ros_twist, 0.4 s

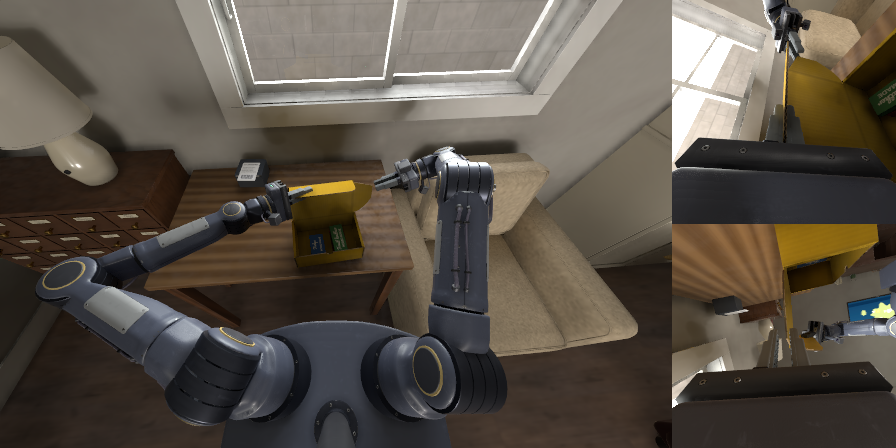R 601 -146 954, -13 93 -36, -99 -9 12, 14. L 528 85 999, 56 -82 -13, -29 -5 -95, 2. Base. Head 0 54. Camera 46 0 1504, 58 0 -81, 0 -100 0

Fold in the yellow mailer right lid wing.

right_twist: {linear: {x: 0.086, y: 0.045, z: -0.055}, angular: {x: -0.28, y: -0.34, z: 0.26}}
right_gripper: {position: 0.014}
left_twist: {linear: {x: 0.001, y: -0.001, z: -0.001}, angular: {x: 0.00, y: 0.00, z: 0.00}}
left_gripper: {position: 0.000}
cmd_vel: {linear: {x: 0.000, y: 0.000}, angular: {z: 0.002}}
head: {pan: 0.00, tilt: 0.00}
